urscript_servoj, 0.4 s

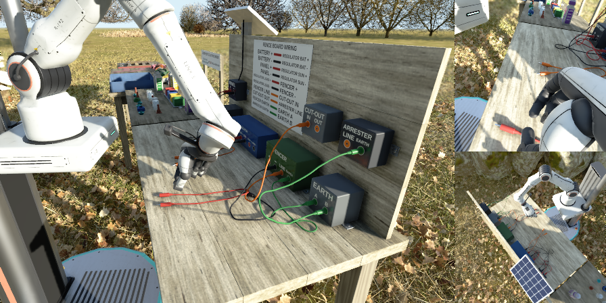R joints 21 44 105 -130 -82 81, 413 -54 43, -42 -2 -91, -4 100 0, 9, tips 24 45 154, 25 89 156, 9 62 105, -14 57 94, -31 55 84. Torso joints 591. Base. Camera 520 -806 495, 6 91 -42, 100 -7 0
servoj([0.3584, 0.7756, 1.8341, -2.2615, -1.4366, 1.4121])
rq_move(238)
set_thumb([0.024, 0.045, 0.154])
set_index([0.025, 0.089, 0.156])
set_middle([0.009, 0.062, 0.105])
set_ring([-0.014, 0.057, 0.094])
set_little([-0.031, 0.055, 0.084])
set_torso([0.591])
set_base([0.000, 0.000, 0.0000])

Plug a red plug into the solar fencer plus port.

servoj([0.4117, 0.7854, 1.9485, -2.2679, -1.2900, 1.3040])
set_thumb([0.025, 0.045, 0.154])
set_middle([0.008, 0.062, 0.105])
set_ring([-0.014, 0.058, 0.093])
set_little([-0.030, 0.055, 0.084])
set_base([0.000, 0.000, -0.0001])
